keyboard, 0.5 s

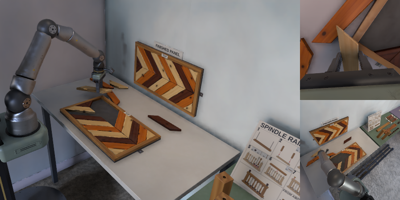R -272 832 1599, 0 100 0, -20 0 -98, 43. Base. Camera 888, 3 49 87, 100 -6 0

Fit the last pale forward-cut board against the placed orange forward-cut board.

> d36 s65 q35 x10
